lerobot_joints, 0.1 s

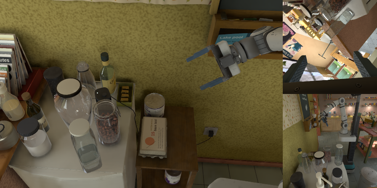R joints -15 8 119 66 78 2, 387 297 1258, -31 84 -44, -45 -54 -71, 92. Torso joints 592. Camera -228 373 1803, 67 12 -73, 16 -99 -1
{"j1.pos": -15.4, "j2.pos": 8.3, "j3.pos": 119.2, "j4.pos": 65.8, "j5.pos": 78.0, "j6.pos": 1.7, "grip.pos": 84, "t1.pos": 591.6}

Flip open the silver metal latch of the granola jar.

{"j1.pos": -20.0, "j2.pos": 11.1, "j3.pos": 116.6, "j4.pos": 62.3, "j5.pos": 72.6, "j6.pos": -10.0, "grip.pos": 48, "t1.pos": 591.5}
